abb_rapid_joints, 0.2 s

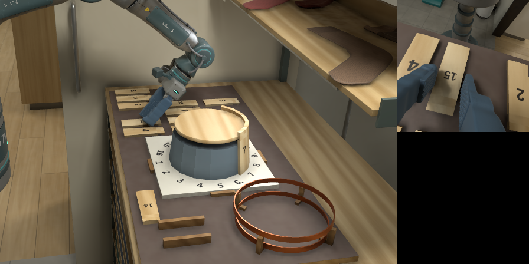R joints -9 67 64 3 88 4, 567 98 35, -63 -5 -77, -7 100 -1, 40. Torso joints 247. Base. Camera 481 -1285 701, 16 87 -46, 99 -15 5
MoveAbsJ [-9.1,67.2,63.6,2.8,88.3,4.3], vmax, fine, tool0;
g_MoveTo 39.9;
Set_torso [247.1];
Set_base [0.0,0.0,0.0];

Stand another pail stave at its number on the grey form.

MoveAbsJ [-9.0,67.2,63.7,4.1,88.2,3.1], vmax, fine, tool0;
g_MoveTo 39.4;
Set_base [0.0,0.1,0.0];
